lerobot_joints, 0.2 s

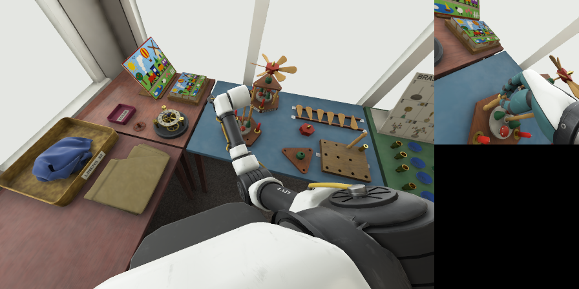R joints 26 1 83 -11 -69 17, 594 -272 146, 8 -2 -100, 95 -29 9, 8, tips 15 34 125, 24 55 126, 6 58 125, -10 41 66, -21 39 59. Torso joints 442. Base. Camera 59 -26 732, 52 -18 -83, -32 -95 0
{"j1.pos": 25.8, "j2.pos": 1.0, "j3.pos": 83.5, "j4.pos": -11.1, "j5.pos": -68.7, "j6.pos": 17.3, "grip.pos": 8, "thumb_x.pos": 14.8, "thumb_y.pos": 33.7, "thumb_z.pos": 124.5, "index_x.pos": 23.9, "index_y.pos": 55.0, "index_z.pos": 125.5, "middle_x.pos": 6.4, "middle_y.pos": 57.6, "middle_z.pos": 125.0, "ring_x.pos": -10.3, "ring_y.pos": 40.8, "ring_z.pos": 65.5, "little_x.pos": -21.2, "little_y.pos": 39.4, "little_z.pos": 59.4, "t1.pos": 441.9, "forward.pos": 0.0, "left.pos": 0.0, "turn_left.pos": 0.0}

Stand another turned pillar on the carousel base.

{"j1.pos": 25.8, "j2.pos": 1.0, "j3.pos": 83.5, "j4.pos": -11.1, "j5.pos": -68.7, "j6.pos": 17.3, "grip.pos": 6, "thumb_x.pos": 14.8, "thumb_y.pos": 35.7, "thumb_z.pos": 124.5, "index_x.pos": 23.9, "index_y.pos": 54.0, "index_z.pos": 125.5, "middle_x.pos": 6.3, "middle_y.pos": 57.9, "middle_z.pos": 124.5, "ring_x.pos": -10.4, "ring_y.pos": 40.8, "ring_z.pos": 65.1, "little_x.pos": -20.8, "little_y.pos": 39.5, "little_z.pos": 59.4, "t1.pos": 441.9, "forward.pos": -0.1, "left.pos": -0.1, "turn_left.pos": 0.0}
